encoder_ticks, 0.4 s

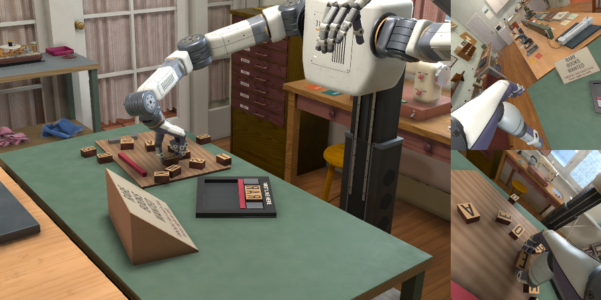R joints 70 30 -87 58 95 -108 -153, 529 -266 48, 0 0 -100, -100 -4 0, 40, tips 15 19 124, 24 75 125, 7 75 125, -10 40 62, -21 39 56. L joints 115 70 -72 108 88 -98 37, 478 347 500, 0 0 -100, -100 0 0, 96, tips 15 12 123, 21 -106 124, 4 -106 125, -13 -107 122, -28 -104 102. Torso joints 798. Base. Camera 1408 1172 744, -56 -74 -37, -80 60 1
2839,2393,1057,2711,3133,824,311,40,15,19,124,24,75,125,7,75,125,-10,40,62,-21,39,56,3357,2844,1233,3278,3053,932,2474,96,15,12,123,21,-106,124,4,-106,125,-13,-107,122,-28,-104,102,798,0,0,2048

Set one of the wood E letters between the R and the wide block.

2849,2402,1065,2730,3138,809,323,26,15,24,123,23,72,125,7,72,125,-10,41,59,-21,40,53,3357,2844,1233,3278,3053,932,2474,96,15,12,123,21,-106,124,4,-106,125,-13,-107,122,-28,-104,102,798,0,0,2048
